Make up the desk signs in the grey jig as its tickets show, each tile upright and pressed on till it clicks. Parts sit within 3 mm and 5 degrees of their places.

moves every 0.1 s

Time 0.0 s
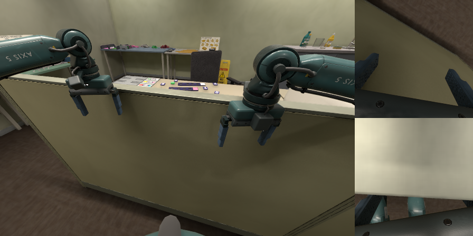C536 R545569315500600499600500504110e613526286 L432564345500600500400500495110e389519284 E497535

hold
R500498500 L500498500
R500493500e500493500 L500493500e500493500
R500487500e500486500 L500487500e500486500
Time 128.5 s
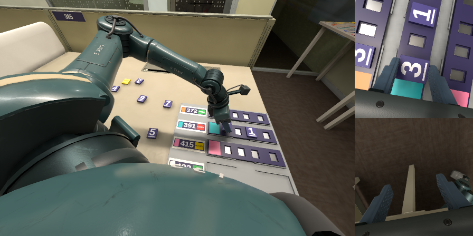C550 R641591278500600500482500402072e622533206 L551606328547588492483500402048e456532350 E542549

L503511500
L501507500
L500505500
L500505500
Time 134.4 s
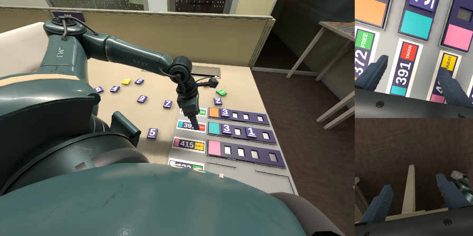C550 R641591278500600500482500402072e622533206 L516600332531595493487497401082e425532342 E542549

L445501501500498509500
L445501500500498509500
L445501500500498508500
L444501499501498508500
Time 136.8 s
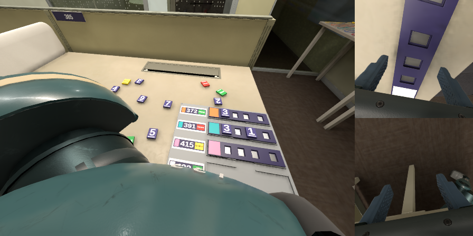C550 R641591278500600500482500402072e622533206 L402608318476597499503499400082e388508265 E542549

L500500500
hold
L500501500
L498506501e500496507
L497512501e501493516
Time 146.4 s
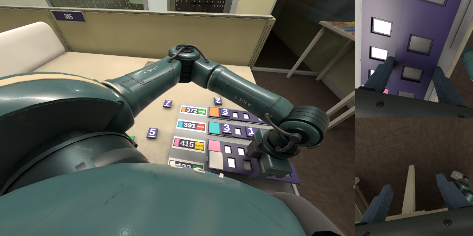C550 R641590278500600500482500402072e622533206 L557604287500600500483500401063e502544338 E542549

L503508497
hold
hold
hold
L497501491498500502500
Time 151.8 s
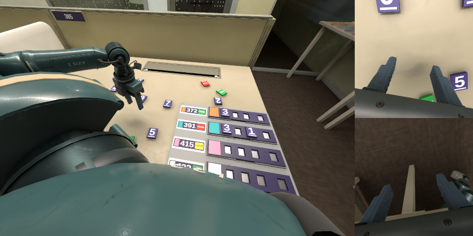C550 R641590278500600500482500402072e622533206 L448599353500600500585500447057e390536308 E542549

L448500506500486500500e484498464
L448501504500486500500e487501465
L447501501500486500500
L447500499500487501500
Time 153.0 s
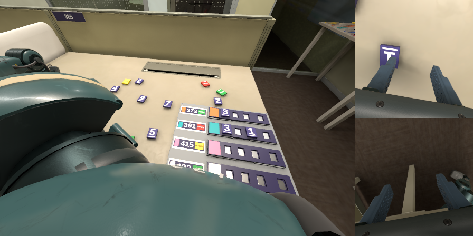C550 R641590278500600500482500402072e622532206 L380600346500600500600500504057e382535272 E542549

L460512489500491500500e500505492
L473514492500494500500e500504495
L486516496500497501500
L495509499500499501500
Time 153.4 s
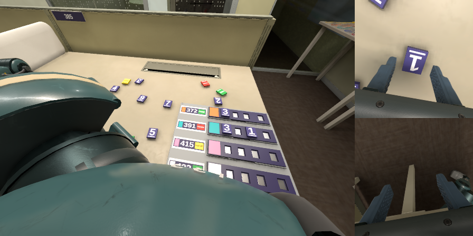C550 R641590278500600500482500402072e622533206 L370606343500600500599500512057e382538270 E542549

L499503500
hold
hold
L502507499500501500500
L504513498500502500500
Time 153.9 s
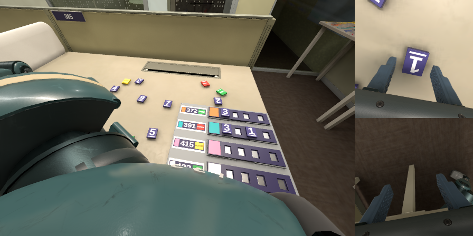C550 R641590278500600500482500402072e622533206 L370609343500600500599500511057e382538270 E542549

L503515498500502500500
L502512499
L501509499500501500500
L500505500
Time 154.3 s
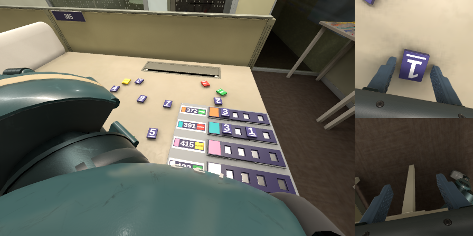C550 R641590278500600500482500402072e622533206 L370613342500600500600500509057e382539270 E542549

L500502500
hold
L500500500500500500460
L500500500500500500460
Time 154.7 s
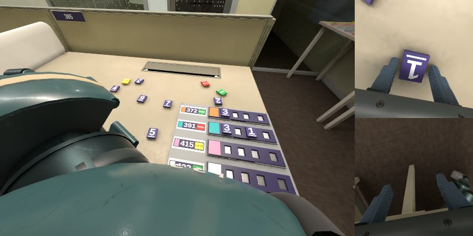C550 R641590278500600500482500402072e622533206 L370614342500600500600500509046e382539270 E542549

L500500500500500500460
L500500500500500500460
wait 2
L500499500
L500491500
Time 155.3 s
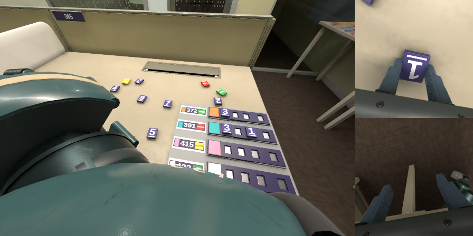C550 R641590278500600500482500402072e622533206 L370614342500600500600500509037e382539270 E542549

L502482500500501500500e500497496
L510473500500505500500
L517470502500508500500
L513480501500506500500
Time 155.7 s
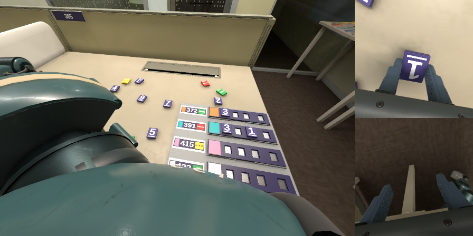C550 R641590278500600500482500402072e622533206 L374603343500600500600500502037e382536269 E542549

hold
L500500500
hold
L503499501500502500500
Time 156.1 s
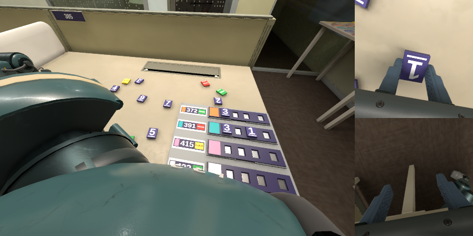C550 R641590278500600500482500402072e622533206 L376601343500600500600500500037e382535268 E542549

L516496502500508500500
L531493503500515500500e500498502
L538494503500519500500e500499505
L539497504500519500500e500501507
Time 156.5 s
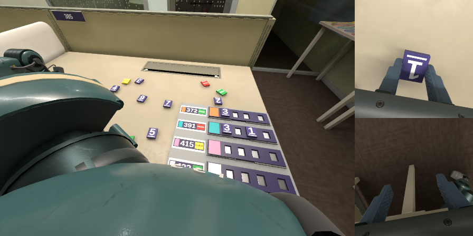C550 R641590278500600500482500402072e622533206 L385599344500600500599500485037e382534269 E542549

L539499503500519500500
L538500501500519500500
L538500501500519500500
L538500501500518499500
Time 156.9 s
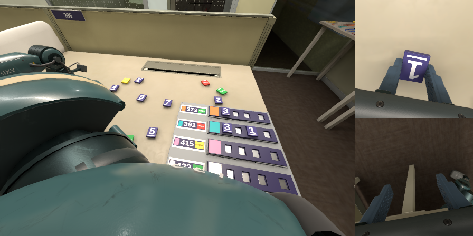C550 R641589278500600500482500402072e622533206 L404598345499600500589501454037e382532274 E542549

L538500501500518499500e500504515
L537500500500519500500
L537500499501519500500
L537500498500519500500
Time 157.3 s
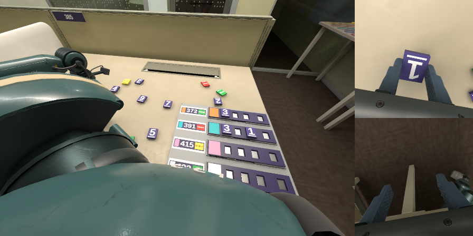C550 R641591278500600500482500402072e622533206 L420600345499600500572500431037e382535281 E542549

L537499498500519500500
L537500498500518500500e504503524
L537500497500518499500e505505524
L537499496500519499500e507503526
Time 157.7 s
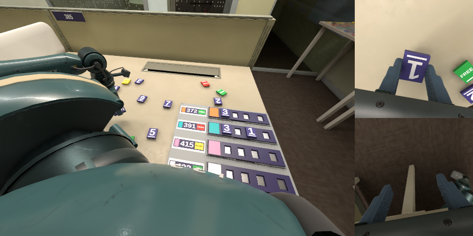C550 R641591278500600500482500402072e622533206 L434600345500600500553500415037e384536291 E542549

L536499496500519500500e508503528
L536500496500519500500
L536500495500519500500
L536500494500519500500
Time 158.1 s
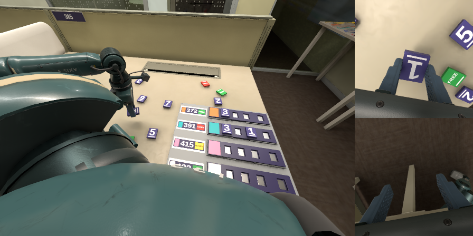C550 R641591278500600500482500402072e622533206 L453600342500600500523500403037e388536304 E542549

L536499494500518500500
L536500493500518500500
L536500493500519500500
L536500492500519499500
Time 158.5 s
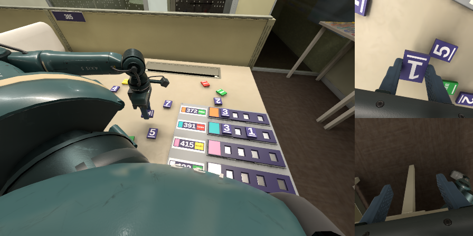C550 R641591278500600500482500402072e622533206 L469600340499600500495500400037e397537319 E542549

L535500492500519499500
L535500491500519500500
L536499491500518500500
L536499490500518500500
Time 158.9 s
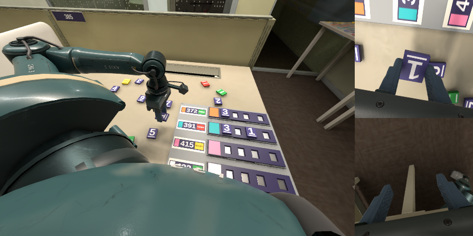C550 R641591278500600500482500402072e622533206 L484600336500600500467500406037e409539332 E542549

L535500490500519500500
L535500490500519499500
L535500489500519499500
L534500488501519500500e539499519
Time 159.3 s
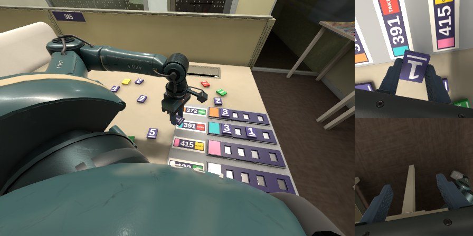C550 R641591278500600500482500402072e622533206 L500600331500600500441500419037e425541343 E542549

L534500487501518500500
L535499487500518500500
L535500486500519500500
L534500486500519500500
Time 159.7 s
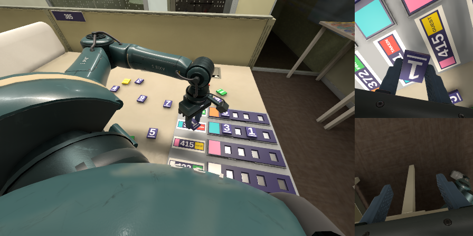C550 R641590278500600500482500402072e622533206 L513599326500600500423500436037e444541349 E542549

L534500485500519499500
L534499485500519499500
L534499484500519500500
L535500484500518500500
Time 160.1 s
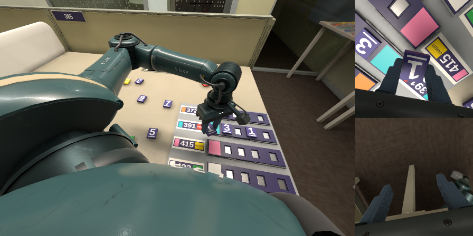C550 R641590278500600500482500402072e622533206 L530599318500600500407500464037e462542350 E542549

L535500483500518500500
L534500482500519499500e538498494
L533500482500519499500e537496492
L533501482500518500500
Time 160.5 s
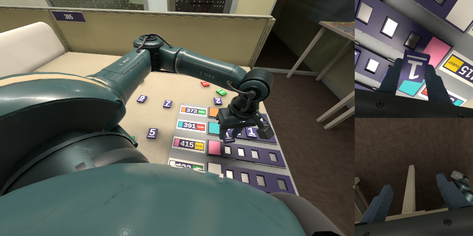C550 R641590278500600500482500402072e622533206 L545599311500600500400500491037e480541348 E542549

L531503482500517500500
L528506484500516500500
L521510488500512499500
L513512492500507499500
